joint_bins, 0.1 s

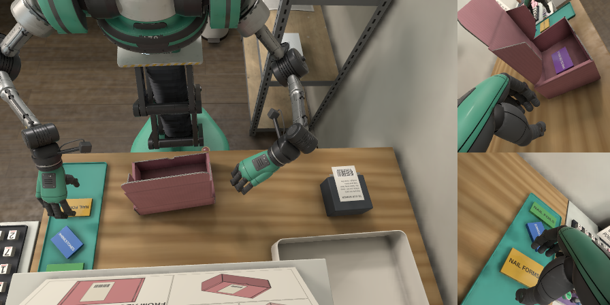R joints 24 57 -28 118 33 -71 45, 492 -265 848, -1 0 -100, 100 -7 -1, 71, tips 15 4 125, 21 89 126, 4 90 125, -12 91 122, -28 92 108. L joints 30 43 -10 98 83 -86 -53, 488 238 902, 4 -10 -99, -29 95 -11, 25, tips 15 -26 124, 21 -67 125, 4 -66 125, -13 -67 122, -28 -69 109. Torso joints 252. Base. Camera 776 121 1696, -42 9 -90, 10 99 5

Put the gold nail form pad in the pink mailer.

128 128 128 127 128 129 127 189 128 128 128 128 128 128 128 128 128 128 128 128 128 128 128 128 128 128 128 128 128 128 69 128 128 128 128 128 128 128 128 128 128 128 128 128 128 128 128 128 128 128
